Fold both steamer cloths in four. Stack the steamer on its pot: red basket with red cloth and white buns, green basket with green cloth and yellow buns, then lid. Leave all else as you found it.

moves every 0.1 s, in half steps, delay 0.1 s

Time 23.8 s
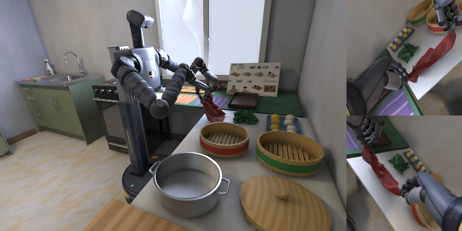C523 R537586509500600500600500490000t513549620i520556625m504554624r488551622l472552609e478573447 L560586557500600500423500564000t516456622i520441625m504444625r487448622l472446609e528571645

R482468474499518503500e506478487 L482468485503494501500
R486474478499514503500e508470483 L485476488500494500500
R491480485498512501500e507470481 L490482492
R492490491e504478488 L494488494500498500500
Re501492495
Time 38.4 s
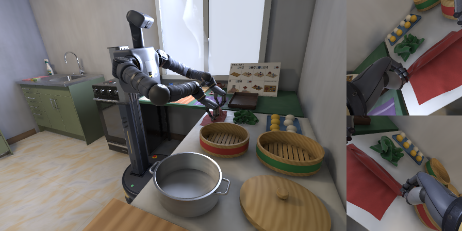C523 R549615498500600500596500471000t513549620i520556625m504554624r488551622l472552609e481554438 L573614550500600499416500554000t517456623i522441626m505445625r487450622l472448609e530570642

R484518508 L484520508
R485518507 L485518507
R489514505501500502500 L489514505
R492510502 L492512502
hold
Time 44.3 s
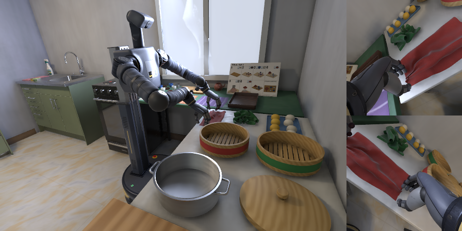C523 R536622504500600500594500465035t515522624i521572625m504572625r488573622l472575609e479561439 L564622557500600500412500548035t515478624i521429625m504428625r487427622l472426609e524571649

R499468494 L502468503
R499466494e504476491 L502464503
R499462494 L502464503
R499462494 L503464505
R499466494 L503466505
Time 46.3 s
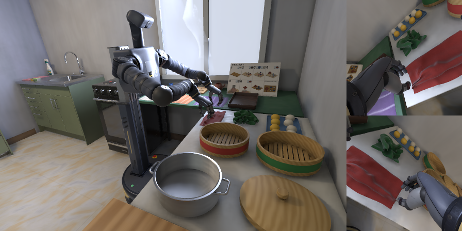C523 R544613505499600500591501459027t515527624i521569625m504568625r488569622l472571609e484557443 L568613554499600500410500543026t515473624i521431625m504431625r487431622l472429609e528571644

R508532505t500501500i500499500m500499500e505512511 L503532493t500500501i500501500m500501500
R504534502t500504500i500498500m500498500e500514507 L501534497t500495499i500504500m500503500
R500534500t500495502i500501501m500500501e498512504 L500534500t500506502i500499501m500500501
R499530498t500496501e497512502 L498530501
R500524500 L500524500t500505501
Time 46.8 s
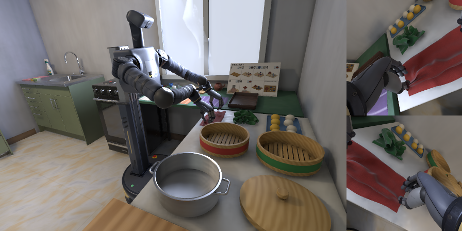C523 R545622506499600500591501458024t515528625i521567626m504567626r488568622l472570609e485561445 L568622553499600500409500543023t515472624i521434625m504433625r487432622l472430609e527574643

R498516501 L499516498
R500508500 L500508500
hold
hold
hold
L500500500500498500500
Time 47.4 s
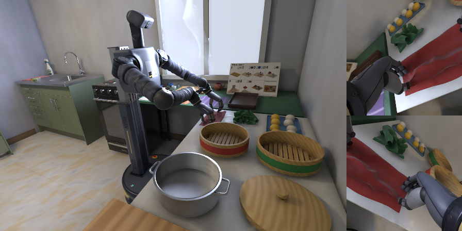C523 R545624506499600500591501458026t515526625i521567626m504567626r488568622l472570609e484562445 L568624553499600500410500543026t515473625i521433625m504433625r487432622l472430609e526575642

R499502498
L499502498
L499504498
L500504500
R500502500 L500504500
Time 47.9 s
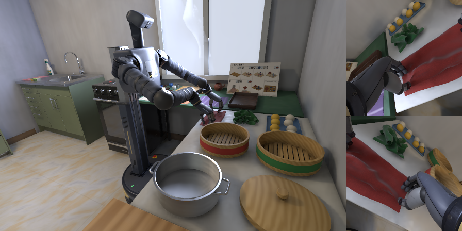C523 R545625506499600500591501458026t515526625i521567626m504567626r488568622l472570609e484562445 L568625552499600500409500542026t515474625i521433625m504433625r487432622l472430609e526576642

R498502501t500498500i500502500m500502500r500502500l501502500 L498504501t500502500i500498500m500498500r500498500l500498500
R497502502 L497504502
R497500502t500496500i500503500m500503500r500503500l500503500 L497504502t500504500i500496500m500496500r500497500l500496500
R497502502 L497504502
R497502502t500496500i500504500m500503500r500503500l500504500 L495506503t500504500i500496500m500495500r500497500l500497500
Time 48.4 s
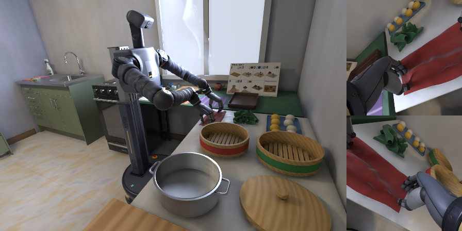C523 R544625506499600500591501458032t515523625i521570626m504570626r488571622l472573609e484562445 L568626553500600499409500542031t515476624i521430625m504430625r487429622l472427609e526576642

R497502502t500498500i500503500r500503500l500503500 L495506503
R497502502t500497500i500504500m500504500r500504500l500504500 Lt500506500i500495500m500494500r500497500l500497500
R497504502 L497506502t500506500i500495500m500494500
R497504502t500496500i500503500m500504500r500503500l500503500 L495504503t500508500i500493500m500493501r500496500l500496500
R494506501t500496500 L495504503t500507500
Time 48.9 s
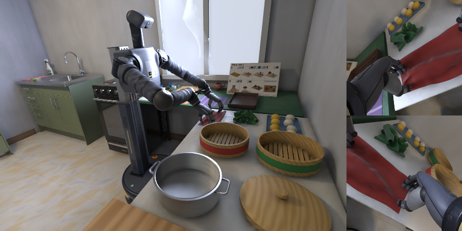C523 R543626506500600500591500458039t515521624i521575626m504574626r488575622l472578609e484563445 L567626553500600499409500542042t515481624i521425625m504424625r487425622l472423609e525576643

Rt500494500i500503500m500505500r500503500l500503500 L497504502t500508500i500493500m500494501r500496500l500496500
R496504500t500493500 L497504502t500506500
R497504502500500500500t500492500m500505500r500502500 L497504502t500503500m500495501
Rt500492500 Lt500498500m500497500r500502500l500502500
R498504501 Lt501490500i500504500m500501500r500504500l500504500
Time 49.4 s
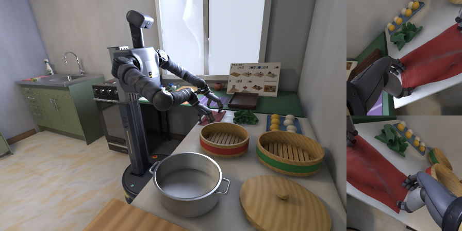C523 R542626507500600500591500458048t515516624i521578626m504579625r488579622l472580609e484563445 L566626554500600499409500542055t515488624i521418625m504419625r487421622l472419609e525576644

Rm501502500 Lt501482498i500509499m500505499
Rt501500500 Lt502476496i500513499m500507500
R500504500t500502500i500499499r500498500l500498500 L500504500t501485497m500506500r500503500l500503500
Rt500508500i500496499m500499500r500495500l500495500 Lt500495499m500505500r500505500l500505500
Rt500512499i500494499m500497500 Lt499503501m500504500r500507500l500507500
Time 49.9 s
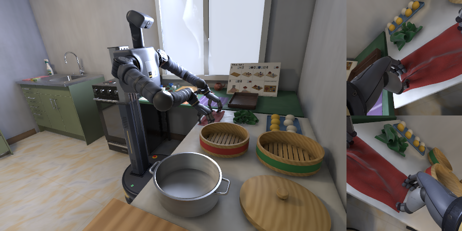C523 R542626507500600500591500458050t515514624i521577625m505580625r488577622l472578609e484564446 L566626554500600499409500542021t517465621i521431624m504427624r487427622l472425609e525576644

Rt501514499i500493500m500496500 Lt499505502
Rt501509499m500496500r500497500l500497500 Lt499506502i500499501m500501501r500504500l501504500
Rt500503500m500496500r500495500l500496500
Rt500499500i500498500m499496500r500494500l500495500 Lt500503501r500502500l500502500
Rl500496500 Lt500502501m500501501
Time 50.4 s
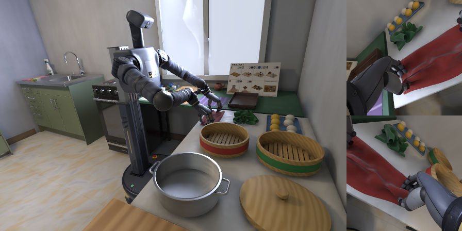C523 R542626507500600500591500458031t516526623i521570625m504574624r488570622l472572609e484564446 L566626554500600499409500542027t515472624i521431625m504430625r487434622l473432610e525576644

Rt500498501r500497500l500497500 Ll500501500
Rt500498501m500499501 Lt500501500r500501500l500501500
Rt500498501l500498500 Lr500502500l500502500
Rr500499500
Rm500499500r500498500l500498500
Ri500499500
R500502500 L500502500
R500498500 L500498500
R500490500 L500490500
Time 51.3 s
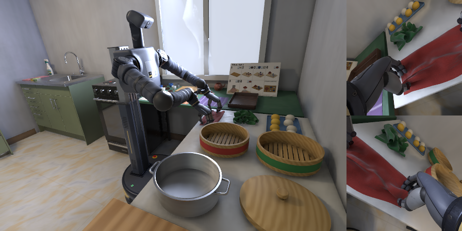C523 R542626507500600500591500458032t515524624i521568625m504572625r488565622l472567609e484563445 L566626554500600499409500542028t515474624i521430625m504431625r487436622l472434610e525576644

R500482500 L500482500
R500474500 L500474500t500505500i500498500m500497500r500491500l500492500
R499472498t500493500i500509501m500506501r500513500l500512500 L500470500t500511500i500492500m500491500r500490500l500487500
R499470498t500492500i500510501m500507501l500513500 L499468503i500492500r500490500l501488500
R498470497m500506500l501511500 L500468504r500492500l500492499
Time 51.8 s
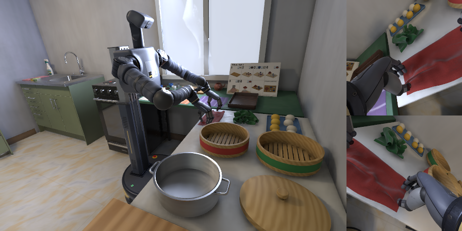C523 R542620507500600500591500458039t515520624i521573626m504574625r488571622l472573610e484561444 L566620554499600499409500542041t515481624i521425625m504425625r487428622l472424610e526574644

R493468493r500504500 L500468507
R489470490r500502500e497480488 L498470508
R488472488 L496472512
R488474488 L497476514
R489480490 L498480513
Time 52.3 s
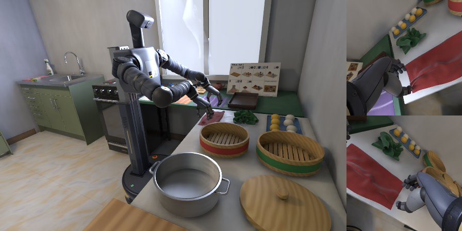C523 R540612504500600500591500458048t515515624i521578626m504578625r488579622l473581610e483557441 L565612556500600500409500542048t515485624i521422625m504422625r487422622l472419609e527570647

R490486492 L498484508
R494490494 L499490505
hold
hold
hold
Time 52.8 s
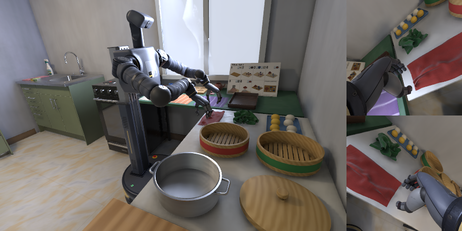C523 R538609503500600500591500458048t515515624i521578626m504578625r488579622l473581610e482556439 L565609558500600500409500542048t515485624i521422625m504422625r487422622l472419609e527568648

R503500498500496500500 L500500500500506500500
R507498496500490500500t500501500m500499500 L497498499500512500500l500501500
R511498495500484500500 L496496500500516500500
R514496496500480500500i500499500r500499500l500499500 L494496501500522500500t500499500r500501500
R518496496500474500500 L493496500500528500500i500501500m500501500
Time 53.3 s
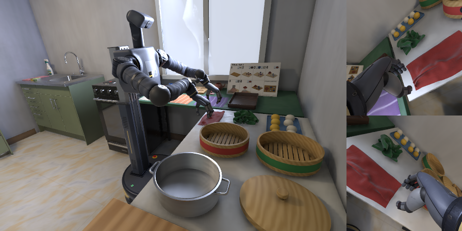C523 R540609502500600500594500466047t515516624i521578626m504578625r488579622l473581610e481554438 L564609558499600500413500550048t515485624i521422625m504422625r487422622l472420609e526566650

R520496497500470500500t500501500 L492498498499532498500l500501500
R521496496500470500500m500499500e491482485 L492498498499534498500t500495500i500503500m500502500
R522496498502470499500i500499500m501500500r500499500l500499500e494478487 L489498497500534500500t500499501i500501500r500501500
R522498501502470499500m500499500 L490496495500534500500t500496500i500502500m500502500
R520498502500470500500i500498500m500500501r500499500 L490498492500534500500t500500501m500501500l500501500
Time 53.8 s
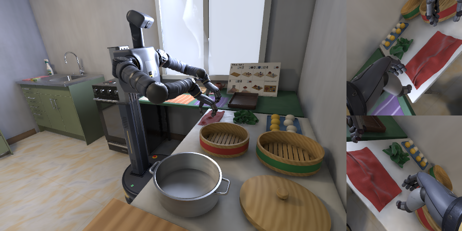C523 R546608502500600500600500492046t515517624i521577626m504577625r488578622l473579610e479549434 L562608557500600500432500574043t515482624i521424625m504424625r487423622l472421609e526562654

R519498505500470500500t500501500i500499500m500499500 L490498492500532500500t500501500i500501500
R522498505502470499500r500499500l500499500 L490498492500532500500t500501500r500501500
R521498508502468499500m500499500 L491498489500534500500
R520500509500468500500i500499500r500499500 L490500487500534500500r500501500l500501500
R520500509500470500500t499501500m500499500 L490500487500534500500e512490493
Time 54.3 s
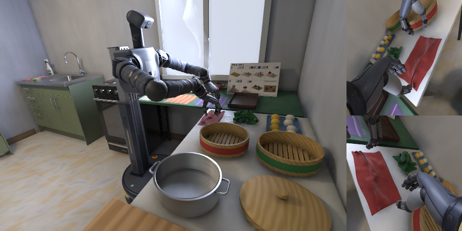C523 R551608503500600500598500521044t516517624i521575626m504576625r488576622l473578610e479547434 L559608555500600500458500591042t515482624i521425625m504424625r487424622l472421609e527560654

R519500512500470500500t499500500r500499500l500499500 L492498486498532501500t500499500r500501500
R517500513500470500500t500502500m500499500e514482508 L492500486499532503500i500501500m500501500
R517500513500470500500m500499500 L489502486501534502500l501501500
R517500513502470499500 L491500485500534500500
R517502516502470499500 L491502482500534500500
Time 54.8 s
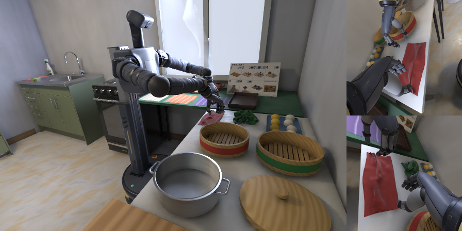C523 R556608507499600500588501547041t515519624i521575626m504575625r488576622l473577610e483543436 L557608551500600500488500599041t515481624i521426625m504425625r487425622l472423609e531560650

R519504519500470500500 L491504477500534500500
R522506524500468500500 L488508472500534500500
R522512529500468500500 L486512469500534500500
R522516531502470499500 L485516467500532500500
R521518534500470500500 L484516466500532500500
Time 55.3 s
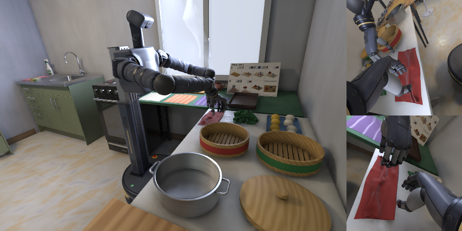C523 R562610513499600500571501570041t515519624i521575626m504575625r488576622l473577610e489544443 L554610544500600500519500598040t515481624i521426625m504425625r487425622l473423609e535563641

R522518536499470498500 L481518462500532500500
R522518536499472498500 L483518464500530500500
R517516532500476500500e524516539 L486516469500526500500
R512512523500482500500 L490512476500520500500
R508508516502488499500 L492508484500514500500
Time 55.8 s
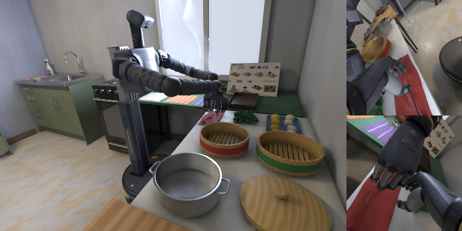C523 R567615522500600500552501585041t515519624i521575626m504575625r488576622l473577610e496549453 L550615535500600500544500590040t515481624i521426625m504425625r487425622l473423609e539567629

R504504510502494499500 L495504491
hold
hold
hold
R499504498 L500502500
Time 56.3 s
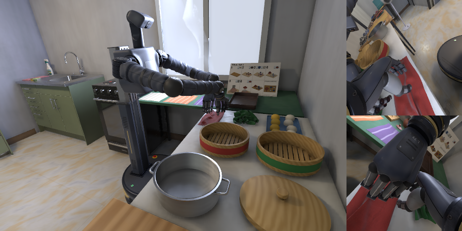C523 R568615523500600500548500587041t515519624i521575626m504575625r488576622l473577610e496550454 L549615534500600500548500588040t515481624i521426625m504425625r487425622l473423609e539568628

R499508498 L500508500
R500514500 L500514500
R500518500 L500518500
R500522500 L500522500
R500524500 L500524500
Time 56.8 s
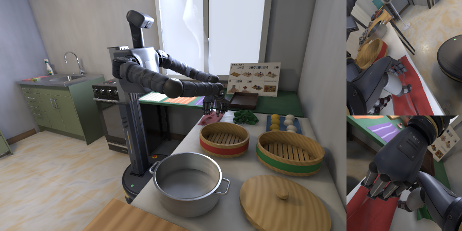C523 R568619523500600500549500587041t515519624i521575626m504575625r488576622l473577610e496553455 L549619534500600500548500588040t515481624i521426625m504425625r487425622l473423609e538569628

R500522500 L500522500
R498518501 L500520500
R498514501 L500514500
R500512500 L499510498
hold
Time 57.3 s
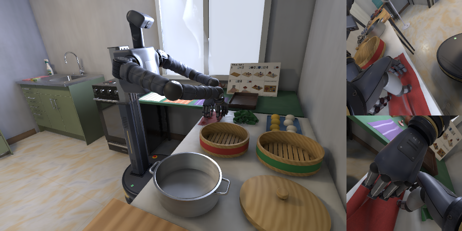C523 R568624523500600500549500587041t515519624i521575626m504575625r488576622l473577610e496556456 L549624534500600500548500588040t515481624i521426625m504425625r487425622l473423609e537571627

L498502501
hold
hold
hold
R499502498 L500502500
L500504500
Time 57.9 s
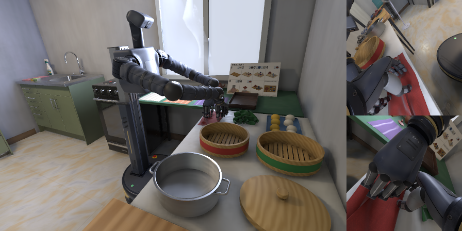C523 R568624523500600500549500587041t515519624i521575626m504575625r488576622l473577610e496556456 L549624534500600500548500588040t515481624i521426625m504425625r487425622l473423609e537571627

R500502500 L500506500
R500502500 L499506498
R498504501 L499506498
Rt500502500i500497500m500497500r500497500l500498500 L500506500t500497500i500503500m500503500r500503500l500503500
R500502500t500508499i500494499m500498499r500493500l500493500 L500506500t500493499m500502500r500506500l500506500
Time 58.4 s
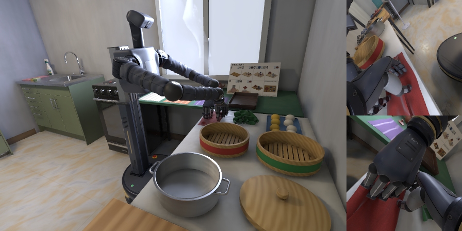C523 R568625523500600500549500587040t515520624i521574626m504574625r488575622l473577610e496556457 L549626534500600500548500588040t515481624i521426625m504426625r487425622l473424609e537572627

R500502500t501516497i500491498m500496499r500493500 L500506500t501483497i500508499m500504499r500506500
R500504500t501518496i500490498m500495499r500494500l500494500 Lt502477494i500512497m500506498r500505500l500505500
Rt500509498i500494499r500496500l500496500 Lt501485496i500509498m500505499r500504500l500504500
R500502500t499500500i500498500r500496500l500496500 Lt500497500i500503500m500504500r500504500l500504500
R500502500t499495502m500498501r500496500l500496500 L501504502t499506502i500499501r500504500l500504500
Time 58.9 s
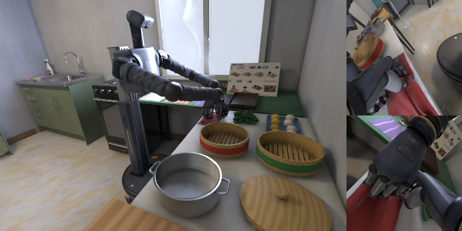C523 R568626523500600500549500587015t516536621i521563624m504568624r488566622l472568610e496557457 L549626534500600500548500588010t516460620i521437623m504433624r487434622l473432609e537572627

Rt499495502i500501501 Lt499507503i500498501r500504500l500504500
R500502500t500495502i500501501r500498500l500497500 L501506502t499506502i500498501m500500501
R500504500r500498500l500497500 Lt500505502r500502500
Rm500499500r500497500 Li500498501l500501500
R502504499498500501500l500498500 Lt500504501r500501500l500501500
Lm500500501r500501500
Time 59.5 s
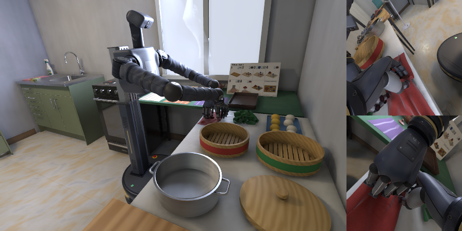C523 R568626523500600500549500587019t516531624i521563625m504566625r488561622l472563610e496557457 L549626533500600500548500588017t515467623i521437624m504434624r487438622l473436609e537572627

Rt499497500i500502500m500501500r500502500l500502500 Lt500504501i500497501m500499501r500499500l500499501
Rt499495501i500504501m500503501r500507500l500507500 Lt500506501i500495501m500498501r500495500l500495501
Rt499494501i500506501m500504501r500509500l501508500 Lt500507501i500494501m500496501r500492500l500492500
Rt499494501i500506501l500507500 L499506503t500507501i500494501
Rt499494501i500506501m500504501 Lt500506501i500495501m500496501
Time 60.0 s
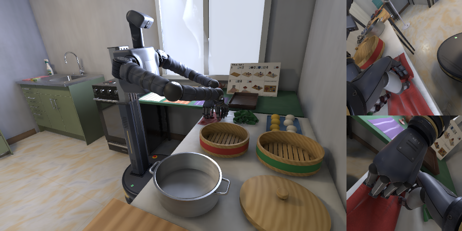C523 R568626523500600500549500587023t516529624i521565625m504567625r488568622l473569610e496557457 L549626533500600500548500588023t515472624i521434625m504433625r487433622l473430609e537572627

Rt499494500i500505500m500504500 Lt500505501i500495501
Rt499494500i500505500 L501506502m499497501
Rt499499500i500502500m500501500r500496500l500496500 Lt500501500i500497500m500499500r500503500l500503500
Rt500508499i500496500m500497500r500494500l500493500 Lt501493499i500502500m500502500r500506500l500506500
Rt501519496i500490499m500494499 Lt501486497i500507499m500504499r500505500
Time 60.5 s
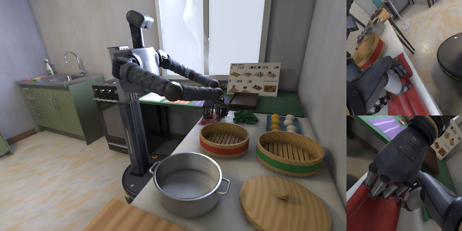C523 R568626523500600500549500587029t515525624i521569625m504570625r488567622l472570610e496557457 L549626534500600500548500588030t515475624i521431625m504430625r487432622l472430609e537572627

Rt502528491i500485497m500492498 Lt502479494i500511498m500506499
Rt502524491i500487496m500492498r500498500 Lt502477492i500512497m500507498r500501500l500502500
R500504500t501512495r500497500l500497500 Lt502483493i500510497m500506498r500502500l500502500
Rt501504499i499496499m500497500r500496500 Lt501492497i500506498m500504499r500503500l500503500
Rt500499501i499497500m500498500l500497500 Lt501497500i500504499m500502500r500503500l500503500
